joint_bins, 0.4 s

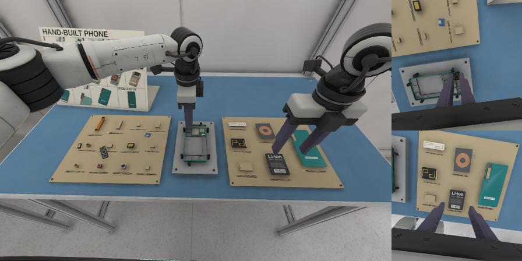R joints 119 55 -117 117 -77 80 -124, 400 -248 99, 0 1 -100, 1 -100 -1, 66. L joints 91 11 -93 70 -88 87 -31, 532 39 53, 0 0 -100, 100 1 0, 15. Torso joints 382. Base. Head 2 50. Camera 147 3 460, 65 2 -76, 3 -100 0

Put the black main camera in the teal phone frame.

128 128 128 128 128 128 128 132 126 128 127 128 127 126 128 20 128 128 128 128 128 128
